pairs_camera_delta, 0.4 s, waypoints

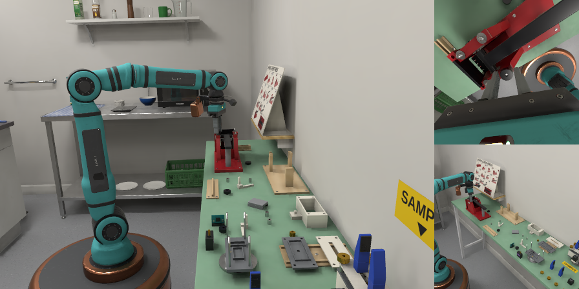R 4 -67 1556, 3 96 26, -33 26 -91, 32. Camera 490, -3 -96 -26

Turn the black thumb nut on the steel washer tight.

position x=+0 y=-1 z=+0 rotation rx=-0.4 ry=-9.2 rz=-2.4
